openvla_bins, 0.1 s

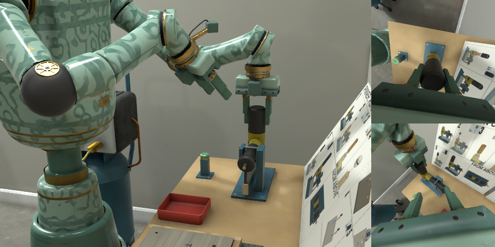R 74 -76 1030, 58 58 58, 55 24 -80, 56. L 196 -11 1200, 3 95 31, 93 8 -36, 46. Base. Camera 1337, -3 -95 -31

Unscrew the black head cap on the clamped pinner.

128 128 128 128 128 128 129 128 128 128 128 127 128 140 128 128 128
